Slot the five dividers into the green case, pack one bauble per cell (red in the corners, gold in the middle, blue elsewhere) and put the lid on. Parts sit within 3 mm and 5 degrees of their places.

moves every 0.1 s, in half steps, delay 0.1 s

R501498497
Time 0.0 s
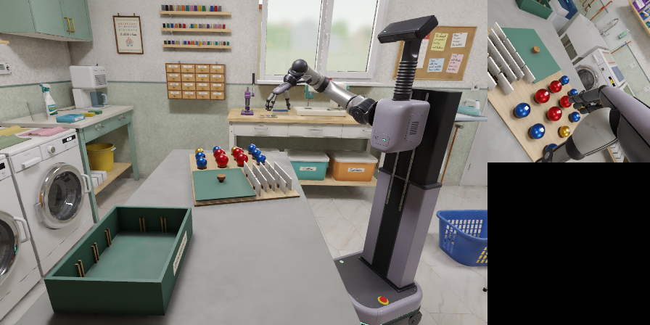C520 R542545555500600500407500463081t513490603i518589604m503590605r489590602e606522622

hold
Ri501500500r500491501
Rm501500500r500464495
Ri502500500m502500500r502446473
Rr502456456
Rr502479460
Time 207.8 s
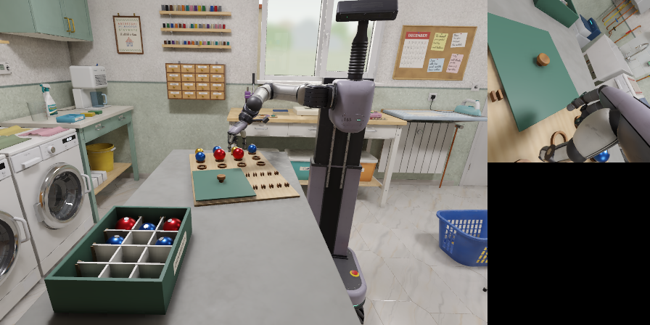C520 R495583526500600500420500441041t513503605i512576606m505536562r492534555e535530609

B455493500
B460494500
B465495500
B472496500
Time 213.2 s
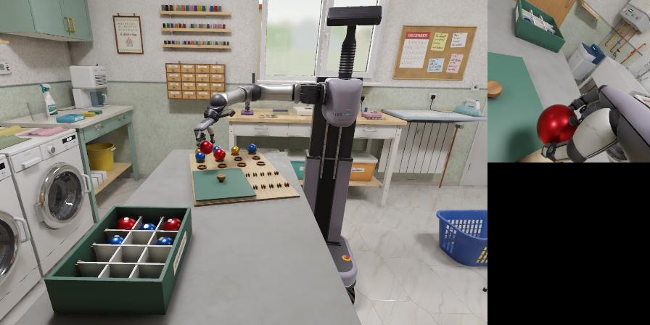C520 R463577509509597478431491429035t513507605i512571605m505536558r492535551e514532601

R473498461
hold
hold
hold
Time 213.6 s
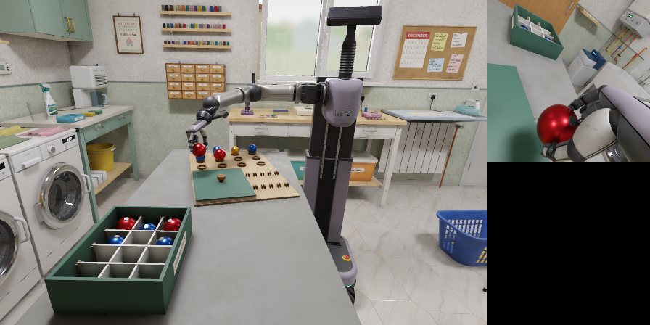C520 R458577502510596475432488428035t513507605i512571605m505536558r492535551e513531591

hold
R502498499
hold
B502500500
B507501500
B514502500
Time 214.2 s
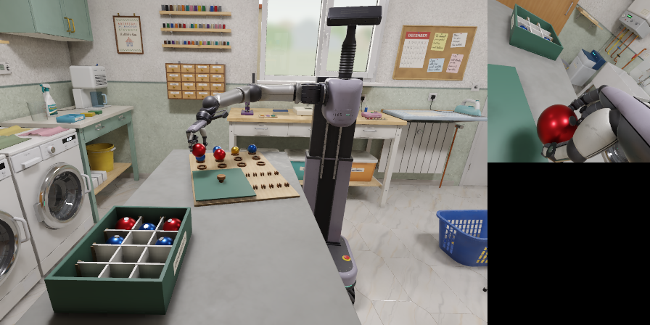C520 R458577502510596474432488428035t513507605i512571605m505536558r492535551e513531590

B521503500
B528504500
B535505499
B541506499
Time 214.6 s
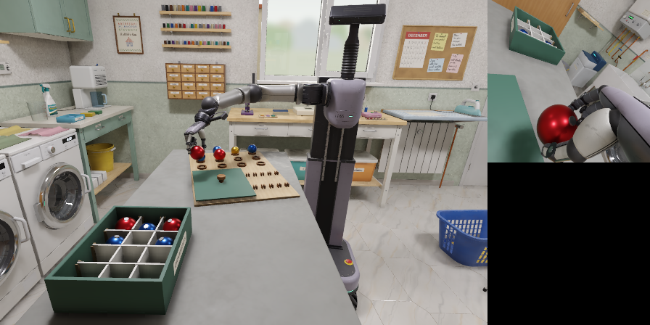C520 R458577491510596474432488428035t513507605i512571605m505536558r492535551e513531581

B547507500
Rt499504500i501496500 B552507500
B557508499
B561508499
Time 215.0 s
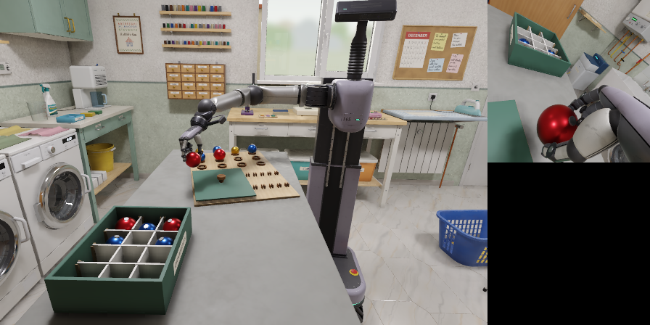C520 R457577470510596474432488428035t512507605i513571606m505536558r492535551e513531561

B564509499
B566510500
B568510500
B570509499
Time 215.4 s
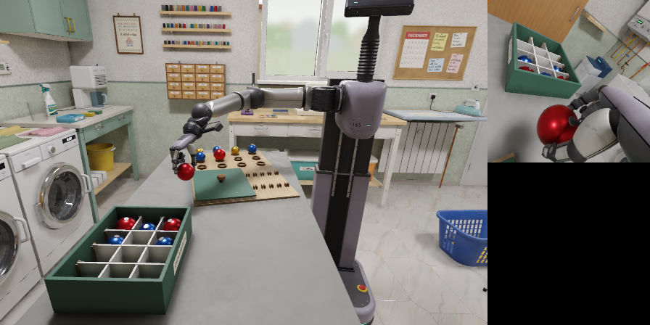C520 R457577441510596474432488428035t511507605i513571606m505536558r492535551e513531533

B570509499
B570510499
B569510499
B566509499
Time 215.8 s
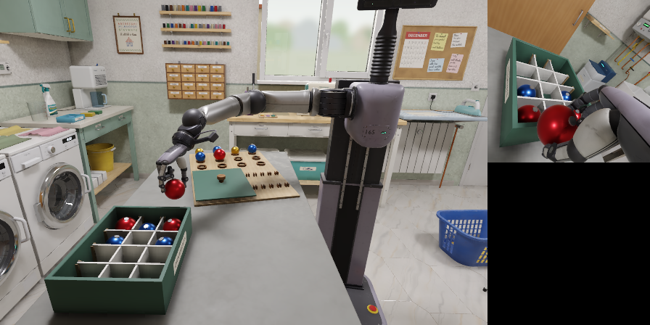C520 R456577410510596474431488428035t511507605i513571606m505536558r492535551e512531502

Rt502504500 B563509500
B560509500
B556508499
B551507499
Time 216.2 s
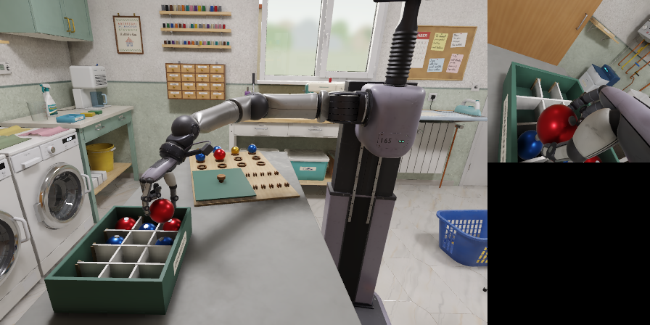C520 R455577382510596475431488428035t513507605i513571606m505536558r492535551e512531473

B546506500
B540506500
B534505500
B527504500
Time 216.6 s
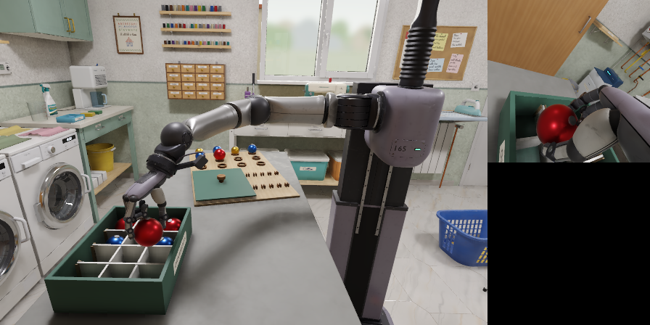C520 R455578363510596475431488428035t513507605i513571606m505536558r492535551e511531452

B520503500
B513502499
B506501500
hold
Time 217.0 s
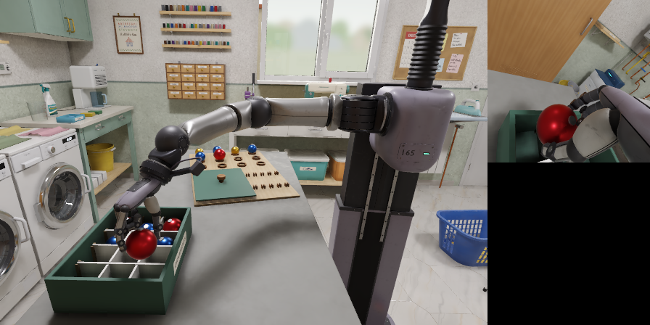C520 R455577355510596475431488428035t513507605i513571606m505536558r492535551e511531443

hold
hold
hold
hold
